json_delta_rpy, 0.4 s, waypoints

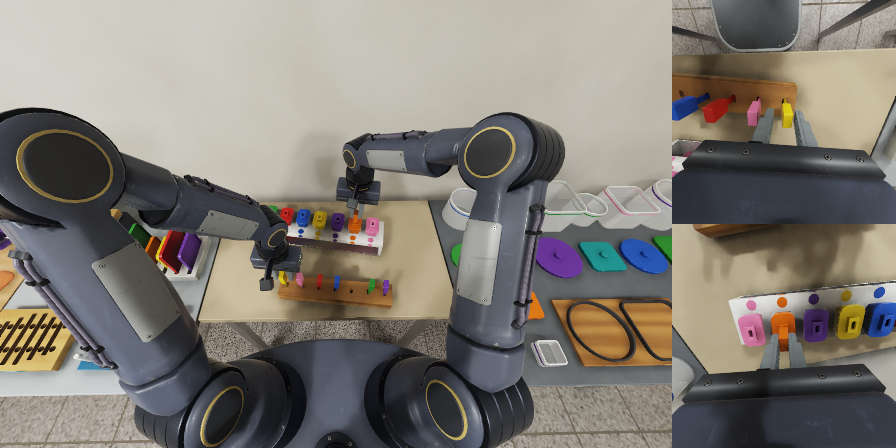R 519 -66 140, 0 0 -100, 17 99 0, 12. L 344 134 102, 0 0 -100, 12 99 0, 29. Base. Camera 45 -1 747, 58 -1 -81, -1 -100 0

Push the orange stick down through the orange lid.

{"right": {"position": {"x": 0.2, "y": -0.7, "z": -0.9}, "rotation": {"roll": -0.2, "pitch": 0.1, "yaw": 0.0}, "grip": 0.27}, "left": {"position": {"x": -0.1, "y": -0.4, "z": 0.4}, "rotation": {"roll": 0.0, "pitch": 0.4, "yaw": 0.5}, "grip": 0.00}, "base": {"forward": 0.5, "left": 0.2, "turn_left": 0.0}}
